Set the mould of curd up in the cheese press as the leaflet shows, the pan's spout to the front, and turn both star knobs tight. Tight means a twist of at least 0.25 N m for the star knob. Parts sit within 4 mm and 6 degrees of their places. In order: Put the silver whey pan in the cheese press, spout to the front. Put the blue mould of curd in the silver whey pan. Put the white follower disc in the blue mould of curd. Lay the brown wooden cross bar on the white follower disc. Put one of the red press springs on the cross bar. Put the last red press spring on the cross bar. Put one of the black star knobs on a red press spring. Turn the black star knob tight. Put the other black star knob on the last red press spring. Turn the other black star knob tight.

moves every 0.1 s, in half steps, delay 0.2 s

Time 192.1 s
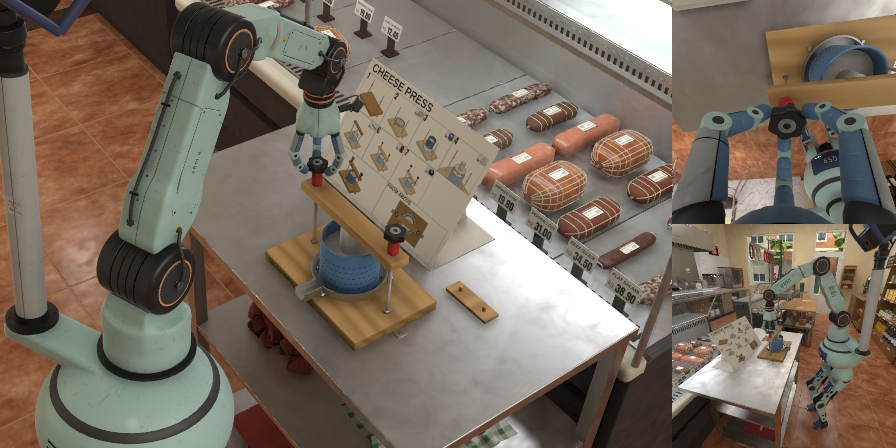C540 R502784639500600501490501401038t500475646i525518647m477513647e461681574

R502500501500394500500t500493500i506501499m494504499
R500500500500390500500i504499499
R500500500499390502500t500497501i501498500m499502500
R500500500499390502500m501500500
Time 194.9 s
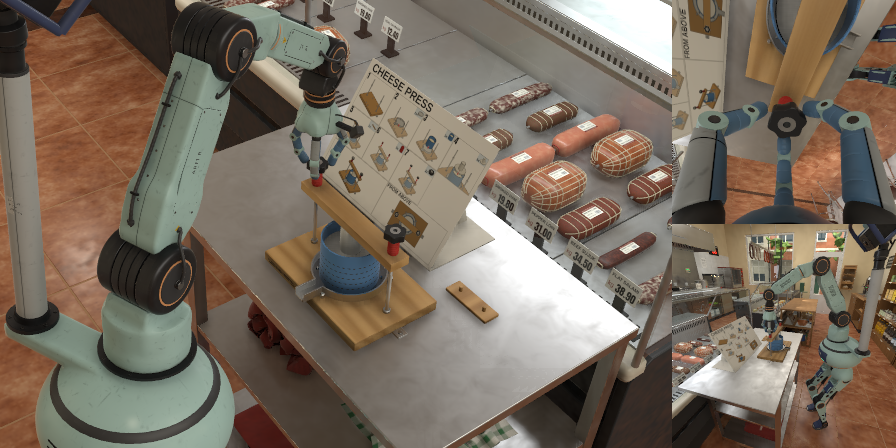C540 R502784639500600501414501449042t500473647i527516648m475514646e461681574

Rt500508495i486490494m510494495
Rt500513492i478486490m517489490
R500500500500514500500t500516492i477485489m520488489
R499500502500556500500t500519491i474484487m524487487
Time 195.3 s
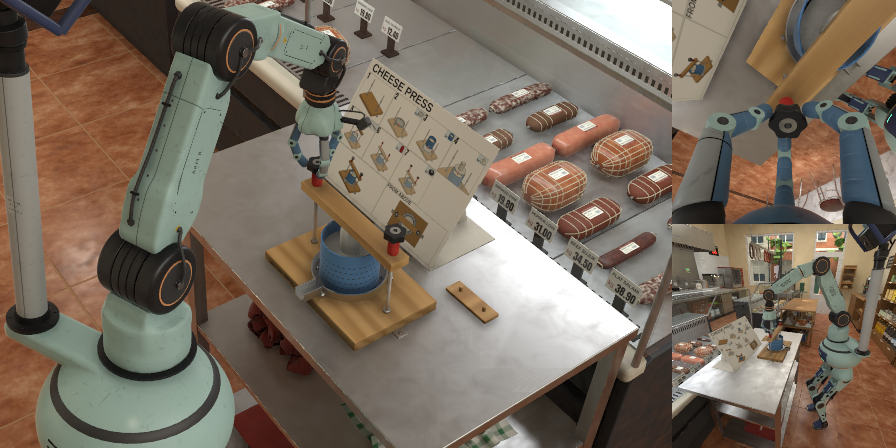C540 R502783639500600501429501430038t500476647i526517647m477514647e461681574

R500500500501594498500
R500500500501608498500t500520491i472485486m523486487
R499498502500610500500t500523489i469483483m526484484
R497498500500610500500t500526487i466482480m529482481
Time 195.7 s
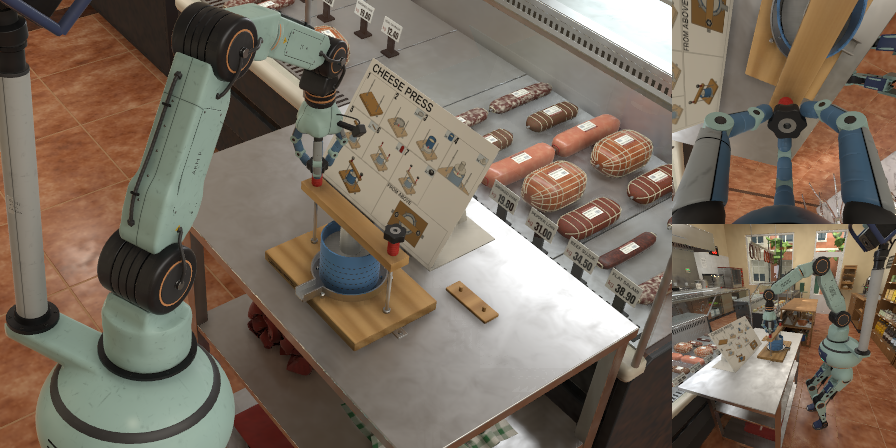C540 R502784639501600501408501461036t500476646i526515647m479513646e461681574

R496500502500610500500t500527485i464481478m530482479
R496500502500610500500
R496498505501610498500i464482479
R496498505503612500500
